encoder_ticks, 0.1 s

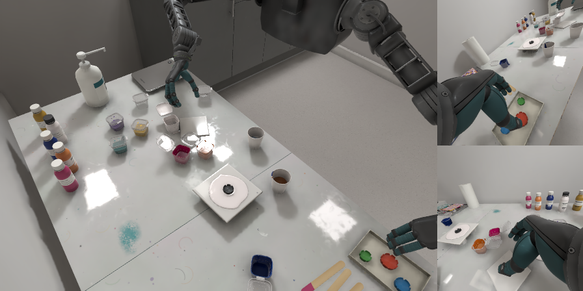R joints 57 67 -73 127 -138 40 -86, 503 -125 127, 8 65 -75, 99 -12 0, 66, tips 15 6 125, 21 87 126, 4 87 125, -13 87 122. L joints 42 63 -12 48 91 -92 -64, 502 644 123, -8 -12 -99, -78 62 -1, 66, tips 15 -6 125, 21 -87 125, 4 -88 125, -12 -88 122. Torso joints 338. Base. Camera 1037 522 787, -50 -46 -74, -68 73 0
2694,2808,1223,3487,474,2507,1074,66,15,6,125,21,87,126,4,87,125,-13,87,122,2521,2765,1914,2594,3080,1004,1315,66,15,-6,125,21,-87,125,4,-88,125,-12,-88,122,338,0,0,2048

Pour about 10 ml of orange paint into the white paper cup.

2695,2806,1223,3484,475,2506,1073,66,15,6,125,21,87,126,4,88,125,-13,88,122,2531,2761,1909,2588,3074,1002,1314,67,15,-6,125,21,-88,125,4,-88,125,-12,-87,122,338,-8,1,2074
